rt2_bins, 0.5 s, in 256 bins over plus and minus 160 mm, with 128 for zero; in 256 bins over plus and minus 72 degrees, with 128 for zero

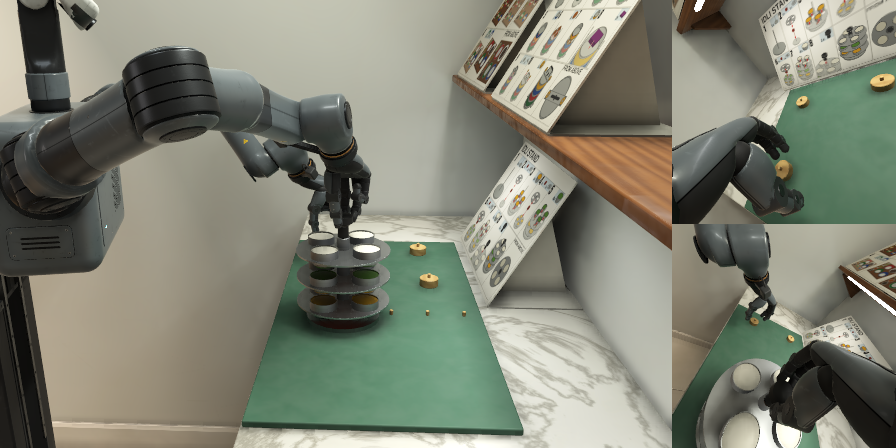R 537 -32 215, -1 -1 -100, 55 83 -1, 28, tips 16 25 123, 26 70 125, 6 69 124, -13 41 58. L 555 265 102, 0 0 -100, -87 -50 1, 56, tips 17 -10 124, 27 -82 125, 6 -83 124, -13 -41 66. Base. Camera 344 -1139 561, 15 94 -31, 99 -16 0

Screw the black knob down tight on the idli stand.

0 128 129 128 128 128 45 219 128 128 128 128 128 128 128 128 128 128 128 128 128 128 128 128 128 128 106 128 128 128 128 128 128 128 128 128 128 128 128 128 128 128
